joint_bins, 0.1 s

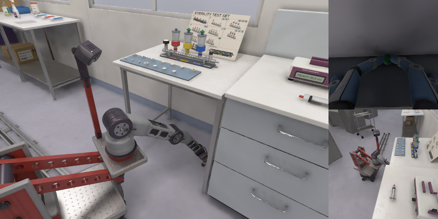R joints 1 118 26 -80 49 43, 956 -203 33, 27 -75 -61, 94 33 1, 13, tips 18 -5 144, 18 24 149, -18 102 129, -18 -102 129. Torso joints 20. Base. Camera 38 -804 1316, 46 70 -55, 84 -55 0

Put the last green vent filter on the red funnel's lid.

128 128 129 128 128 129 0 128 129 128 128 128 128 128 128 128 128 128 128 128 128 128 128
